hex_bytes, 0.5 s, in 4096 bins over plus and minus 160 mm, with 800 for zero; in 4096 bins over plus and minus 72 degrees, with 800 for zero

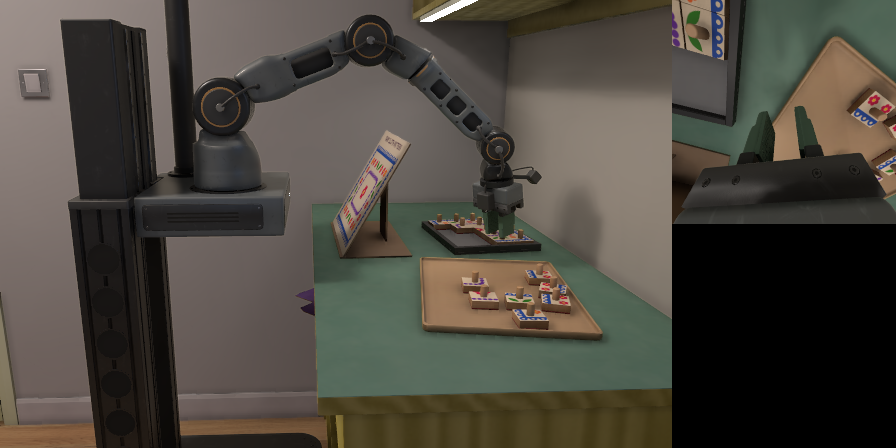R 359 321 1241, 14 99 10, 57 0 -82, 28. Base. Camera 406, 0 24 97, 100 0 0

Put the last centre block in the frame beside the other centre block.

322B5C73385A7DB5C6B43800800800
